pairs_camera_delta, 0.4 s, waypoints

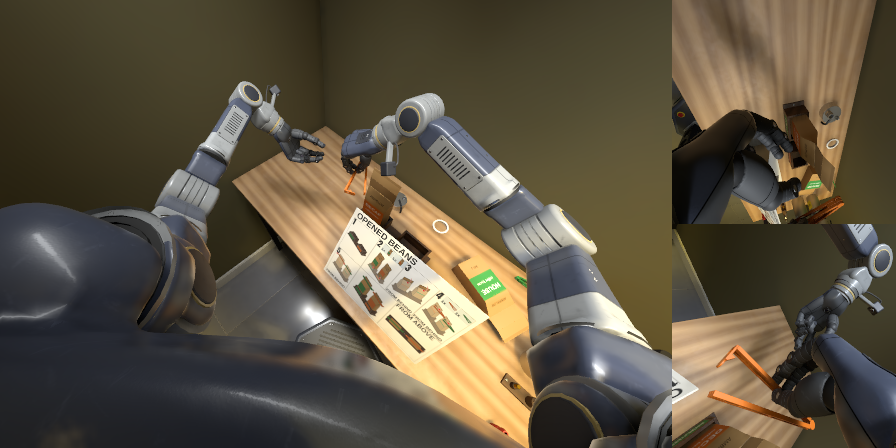R 56 -153 624, 7 31 95, -95 -27 16, 0, tips 15 40 125, 24 56 126, 5 54 126, -10 43 56, -22 42 51. L -50 -230 699, 96 29 3, 15 -39 -91, 31, tips 15 -24 124, 23 -70 125, 6 -70 125, -10 -40 66, -22 -39 59. Base. Head 17 61. Camera 1620, 0 -49 -87

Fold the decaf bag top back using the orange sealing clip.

R: position x=-57 y=-3 z=+31 rotation rx=+0.4 ry=-7.6 rz=-12.8 thumb thumb_x=+2 thumb_y=+22 thumb_z=-9 index index_x=-2 index_y=-10 index_z=-4 middle middle_x=+0 middle_y=-12 middle_z=-6 ring ring_x=+0 ring_y=+0 ring_z=+0 little little_x=+0 little_y=+0 little_z=+0 | L: position x=+0 y=+0 z=+0 grip=+1 thumb thumb_x=+0 thumb_y=+0 thumb_z=+0 index index_x=+0 index_y=+0 index_z=+0 middle middle_x=+0 middle_y=+0 middle_z=+0 ring ring_x=+0 ring_y=+0 ring_z=+0 little little_x=+0 little_y=+0 little_z=+0 | base forward=+0 left=+0 turn_left=+0.0
